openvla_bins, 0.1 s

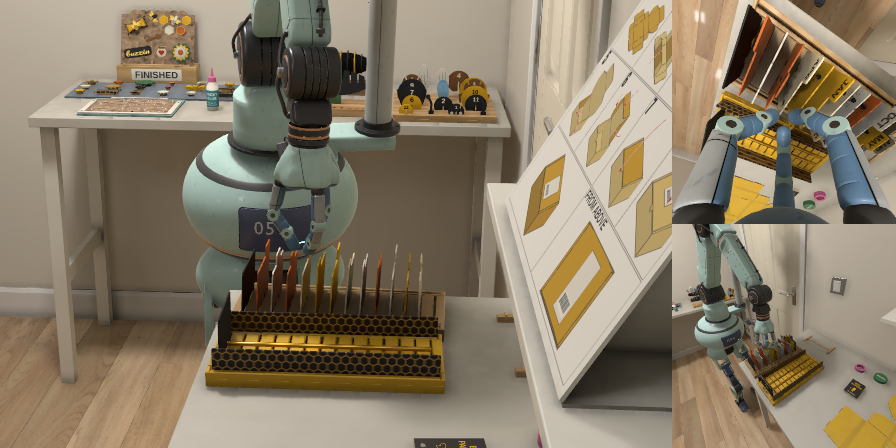R -46 26 1608, -5 95 32, 99 7 -7, 14, tips 0 -15 147, 13 7 146, -13 7 147. Base. Camera 689, 1 -94 -33

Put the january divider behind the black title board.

140 124 140 128 128 130 25 128 128 128 128 128 128 128 128 128 128 128 128
